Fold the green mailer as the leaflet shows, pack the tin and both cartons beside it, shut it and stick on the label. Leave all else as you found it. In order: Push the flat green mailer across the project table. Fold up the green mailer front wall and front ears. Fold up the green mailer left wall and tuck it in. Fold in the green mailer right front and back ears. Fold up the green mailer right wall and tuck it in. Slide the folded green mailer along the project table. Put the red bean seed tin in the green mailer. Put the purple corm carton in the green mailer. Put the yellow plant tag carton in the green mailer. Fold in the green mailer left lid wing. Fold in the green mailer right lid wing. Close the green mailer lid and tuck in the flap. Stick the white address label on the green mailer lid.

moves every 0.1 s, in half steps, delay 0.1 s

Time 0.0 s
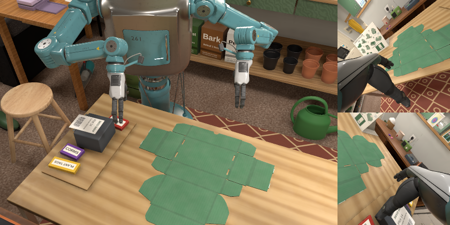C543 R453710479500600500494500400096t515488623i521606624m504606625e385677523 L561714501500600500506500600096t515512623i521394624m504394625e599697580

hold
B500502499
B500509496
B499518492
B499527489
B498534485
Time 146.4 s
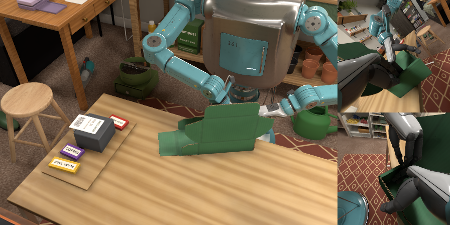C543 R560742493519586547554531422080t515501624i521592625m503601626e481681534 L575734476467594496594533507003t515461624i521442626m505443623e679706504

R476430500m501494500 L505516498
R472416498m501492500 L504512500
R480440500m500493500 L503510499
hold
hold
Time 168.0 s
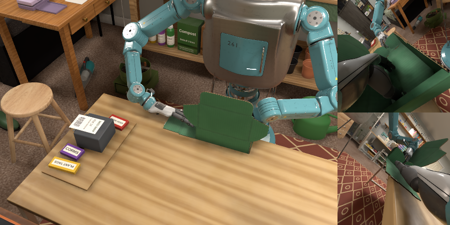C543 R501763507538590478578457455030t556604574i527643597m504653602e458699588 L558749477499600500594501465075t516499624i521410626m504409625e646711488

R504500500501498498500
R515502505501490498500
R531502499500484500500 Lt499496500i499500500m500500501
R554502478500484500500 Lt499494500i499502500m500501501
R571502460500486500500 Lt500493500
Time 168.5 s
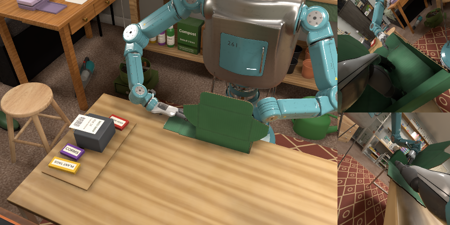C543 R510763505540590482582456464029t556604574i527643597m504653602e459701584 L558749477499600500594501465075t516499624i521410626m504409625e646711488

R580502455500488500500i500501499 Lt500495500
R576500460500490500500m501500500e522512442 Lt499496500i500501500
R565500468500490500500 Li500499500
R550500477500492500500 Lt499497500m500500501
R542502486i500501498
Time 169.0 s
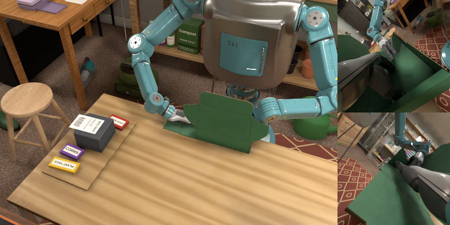C543 R526763498542590486585456471030t555604574i527644596m505653602e465705571 L558749477499600500594501465075t516499624i521410625m504409625e646711488

R534502493 Lt499498501
R521502498
R502502501i500501498 Li500499500
R477500503i500501498 Lm500499500
R452500509i500501498
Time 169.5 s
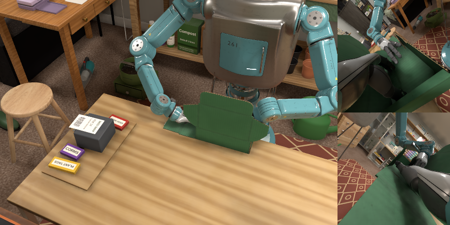C543 R529763497542590486585456471028t555604574i526642599m505653602e466706570 L557749477499600500594501465075t516499625i521409626m504409625e646711488

R434502520500504500500m499500500 Lt499497500
R421502532502510501500e470482550 Lt499496500i500501500m501500500
R415502547502518501500m498500500e467474568
R414500558501522498500e467472582 Lt499497500
R418498564501526498500 L505524502502500501500t499498500i500501500m500500501
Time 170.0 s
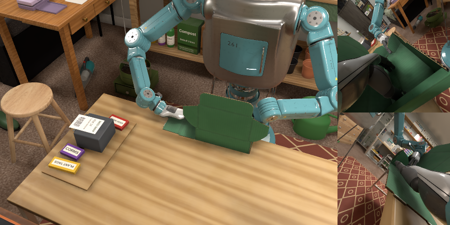C543 R509763507540590481581456462028t555604574i526641600m504653602e459701585 L558749477499600500594501466075t516499624i521409625m504409625e646711488

R432498557500524500500
R461498533500514500500
Li500499500
hold
hold
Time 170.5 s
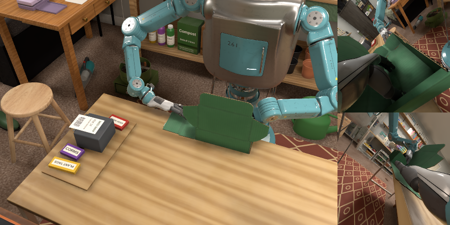C543 R499763515537590477576456453028t555604574i526641600m504653602e456697596 L558749477499600500594501466076t515499624i521408625m504409625e646711488

hold
hold
R498502455502494501500
R500504414500490500500 Lt500498500
R525504408500490500500 L504524502
R551504431500494500500e522516429
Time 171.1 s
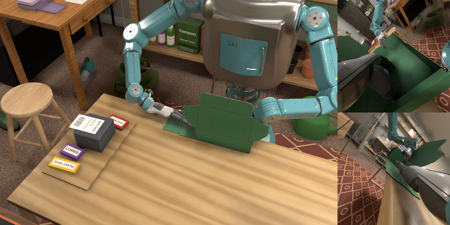C543 R503763500539590479579456458028t555604574i526641600m504653602e460702583 L557749477499600499594501466076t516499624i521408625m504409625e646711488

R562502442
R555500446
R535500463m500501499
R508502486502500501500
R479502517
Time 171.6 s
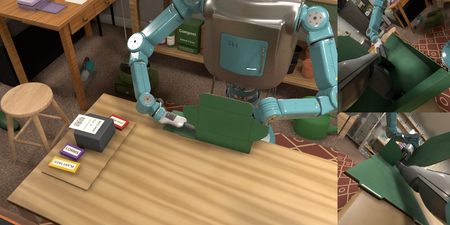C543 R512763492539590480580456458028t555604574i526641600m505654602e464704573 L557749477499600499594501466076t516499624i521408625m504409625e646711488

R455502541
R439500556500504500500
R436500563500508500500e471478568
R445498578500516500500e469468587
R459496585500520500500
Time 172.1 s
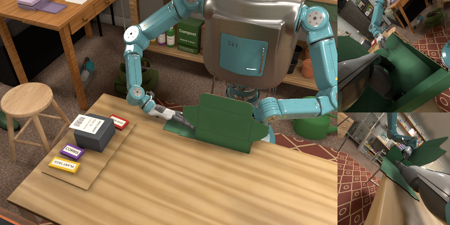C543 R497763509537590476576456452029t555604574i526641600m504654601e458699589 L557749477499600500594501466076t516499624i521408625m504409625e646711488

R478496558
R493500521
hold
hold
hold
R496504538497512497500
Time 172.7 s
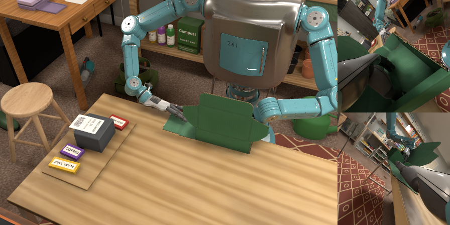C543 R495762514536590475574456449029t555604574i526641600m504654601e456696597 L557749477499600499594501466076t516499624i521408625m504409625e646711488

R493508578496524494500
R498510600496528494500
R506508597496528494500
R510510584497524497500
R509514566497518497500
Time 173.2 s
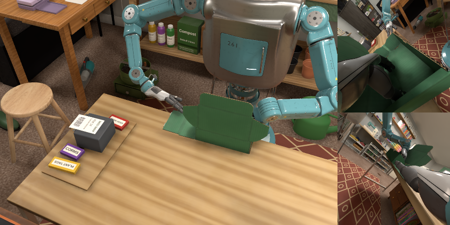C543 R495763535533587465560451437029t555604574i526641600m504654601e457687620 L557749477499600500594501466076t516499624i521408625m504409625e646711488

R510518555497514497500
R508542536495510496500e553550553
R504574511492504494500e571594528
R496572474492500494500e562602493
R485540441e536578464
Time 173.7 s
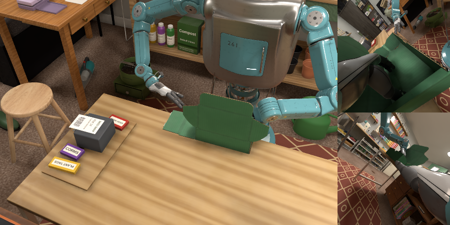C543 R497776542534583456552444435029t555604574i526641600m504654601e471703629 L557749477499600499594501466076t516499624i521408625m504409625e646711488

R483510446501500498500e514542469
R490494473e505512489
R495468496e499488513
R496438500e488466525
R497422492501498503500
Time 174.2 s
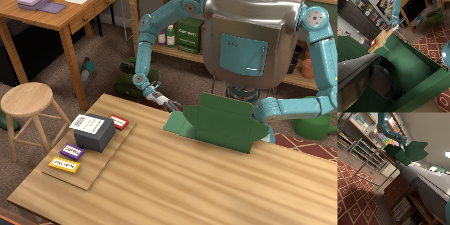C543 R494772535535583456551444435029t555604574i526641600m504654602e472705628 L557749477499600499594501466076t516499624i521408625m504409625e646711488

R502420481505494504500
R511418472508490506500
R519416469510486507500m500500499
R525420465511484509500m500501499
R529424461513486510500
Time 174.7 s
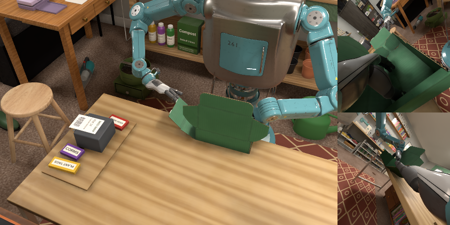C543 R497751530533588465560452436027t555604574i526641600m504652604e459689623 L557749477499600499594501466076t516499624i521408625m504409625e646711488

R531432452514484513500
R529440445513482515500m500502498
R520460456510488511500
R507482479m500502497
Rm500502497
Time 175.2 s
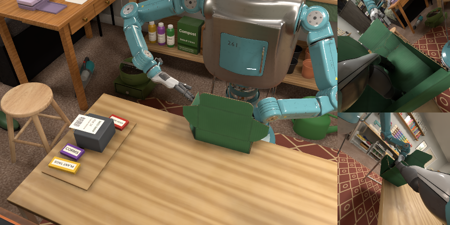C543 R503737520526594478573466440029t555604574i526641600m504654602e454688610 L557749477499600500594501466076t516499624i521408625m504409625e646711488

hold
Rm500500499
R504496486503498503500
R511482457508490510500m500499501
R519470430514482517500m500501499
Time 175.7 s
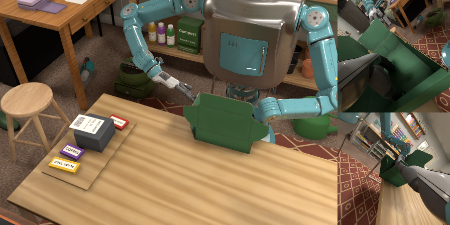C543 R504736518525595480574468441028t555604574i526641600m504654601e455691606 L557749477499600499594501466076t516499624i521408625m504409625e646711488

R521472421518480524500m500501499
R519478430517482525500m500501500
R512486446512486521500m500499501
R507494461510488518500
R503498469510488518500m499499501
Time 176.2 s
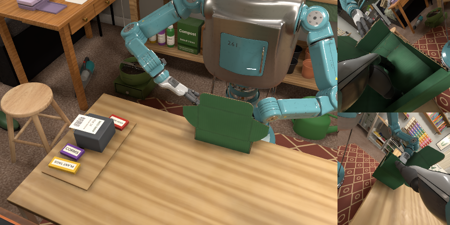C543 R507730502508600495586490451029t555604574i526641600m505654601e458696578 L557749477499600499594501466076t516499624i521408625m504409625e646711488

R503498469510488518500m499499501
R504500471510488518500m499499502
R503502475509490519500m498499501
R502502477507490519500m498499501
R504502477509490519500
